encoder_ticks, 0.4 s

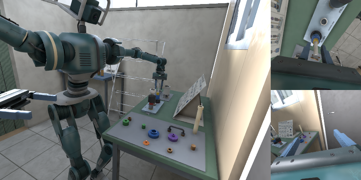R joints -2 125 -67 129 68 71 4, 320 -362 264, 82 57 -4, 57 -82 0, 110. L joints 104 99 -112 114 85 -82 -52, 316 477 136, 2 -1 -100, -92 -40 -1, 34. Torso joints 405. Base. Camera 759 -516 458, -53 79 -31, 82 57 7
2025,3474,1287,3519,2827,2861,2095,110,3231,3178,772,3343,3014,1112,1462,34,405,0,0,2048

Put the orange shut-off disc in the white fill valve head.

2025,3474,1287,3519,2827,2861,2094,110,3294,3135,855,3384,3078,974,1535,30,405,0,0,2048
